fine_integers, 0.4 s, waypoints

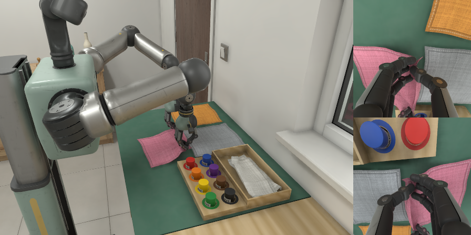R 473 74 66, 0 0 -100, -100 0 0, 0, tips 0 -3 141, 23 5 144, 0 13 147, -23 3 144. L 468 253 66, 1 0 -100, 100 0 1, 0, tips 0 4 142, 23 -1 143, 0 -13 148, -23 -2 144. Base. Camera 174 -890 721, 23 86 -46, 96 -27 -2
47265,7401,6598,-22161,22205,31,0,0,-306,14147,2303,484,14373,0,1337,14728,-2303,348,14376,46807,25312,6646,22203,22135,157,0,0,404,14212,2303,-98,14347,0,-1318,14762,-2303,-206,14411,0,0,0

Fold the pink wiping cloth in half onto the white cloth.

47273,7344,7442,-22169,22222,39,0,0,483,13738,2303,486,14374,0,194,14302,-2303,140,14372,47102,25209,7416,22213,22140,149,0,0,-490,13750,2303,-52,14340,0,33,14262,-2303,-66,14356,-4,18,-4
